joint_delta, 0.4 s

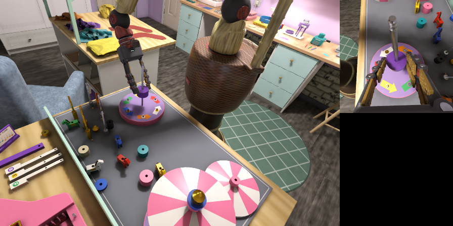R joints 1 21 35 96 47 53 31, 514 150 136, -21 58 -79, 94 34 0, 50. Torso joints 246. Camera 638 780 618, -29 -66 -70, -95 29 12

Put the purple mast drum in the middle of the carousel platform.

R500549526471528467457492
